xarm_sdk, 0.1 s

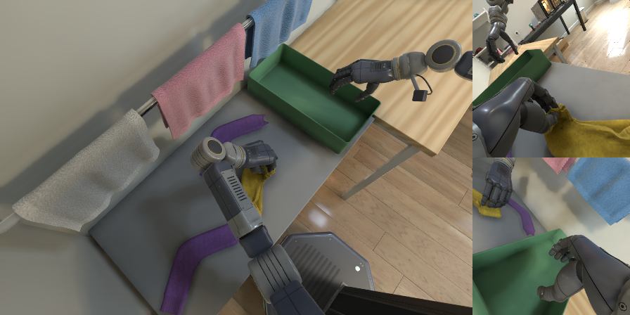R 408 -395 134, 23 12 -97, 85 45 26, 64, tips 15 7 124, 21 86 125, 4 86 125, -13 87 122, -27 89 109. L 450 -82 41, -15 -16 -98, 43 88 -21, 2, tips 16 -39 123, 22 -56 126, 4 -56 125, -13 -51 121, -28 -53 110. Camera 315 171 775, 28 -28 -92, -74 -67 -3
right.set_servo_cartesian([408.3, -394.7, 133.9, 165.0, -0.1, 118.1])
right.set_gripper_position(568)
right.move_thumb(14.6, 7.1, 124.3)
right.move_index(21.1, 86.4, 125.3)
right.move_middle(4.0, 86.0, 124.8)
right.move_ring(-12.6, 86.7, 121.8)
right.move_little(-27.4, 88.9, 109.2)
left.set_servo_cartesian([449.9, -81.7, 40.8, -167.8, -3.8, 153.2])
left.set_gripper_position(14)
left.move_thumb(15.6, -39.0, 123.0)
left.move_index(21.6, -55.6, 125.6)
left.move_middle(3.7, -55.6, 124.8)
left.move_ring(-12.9, -51.0, 121.3)
left.move_little(-28.0, -52.8, 109.7)

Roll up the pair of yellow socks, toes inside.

right.set_servo_cartesian([408.2, -394.7, 134.0, 165.0, -0.1, 118.1])
right.set_gripper_position(566)
right.move_thumb(14.6, 7.0, 124.3)
right.move_index(21.0, 86.1, 125.2)
right.move_middle(4.0, 85.3, 124.9)
right.move_ring(-12.6, 86.8, 121.8)
right.move_little(-27.3, 88.9, 109.2)
left.set_servo_cartesian([444.4, -92.9, 41.6, -162.1, -4.1, 152.8])
left.set_gripper_position(0)
left.move_thumb(16.3, -47.2, 120.0)
left.move_index(21.0, -48.5, 123.2)
left.move_middle(3.8, -52.9, 123.6)
left.move_little(-27.9, -52.0, 109.7)
